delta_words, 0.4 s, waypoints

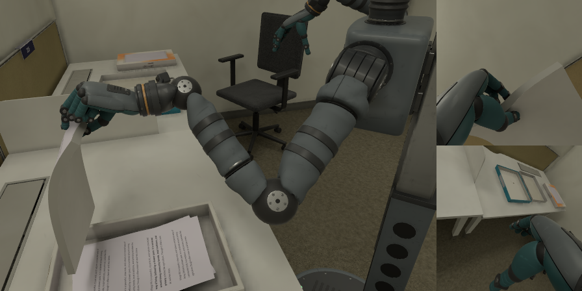R 240 291 1132, 0 100 0, -85 0 53, 96, tips 15 -12 123, 21 106 124, 4 106 125, -13 107 122, -28 104 102. L -284 267 540, -74 65 -17, 63 76 15, 8, tips 15 -28 125, 17 -55 124, 6 -47 66, -10 -43 56, -22 -42 51. Camera 1369, -2 51 86, 100 3 0

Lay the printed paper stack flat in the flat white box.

R right 0 tipaway 0t500500500 L right 12 down 16 near 59 ccw 1 tipright 1 close 8t506453477i507533479m500502500r500500500l501500501
